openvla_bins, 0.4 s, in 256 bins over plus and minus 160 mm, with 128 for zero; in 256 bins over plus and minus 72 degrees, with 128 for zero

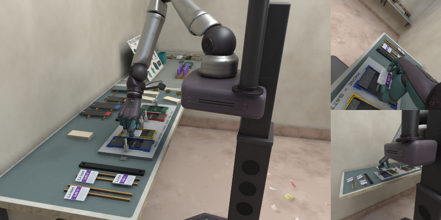R -116 91 1088, -1 92 39, -20 38 -90, 27, tips 16 19 107, 16 76 108, 6 44 64, -10 42 57, -22 41 52. Base. Camera 573, 1 -92 -39

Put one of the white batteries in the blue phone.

128 146 137 128 128 128 30 128 128 128 128 128 128 128 128 128 128 128 128 128 128 128 128 128 128
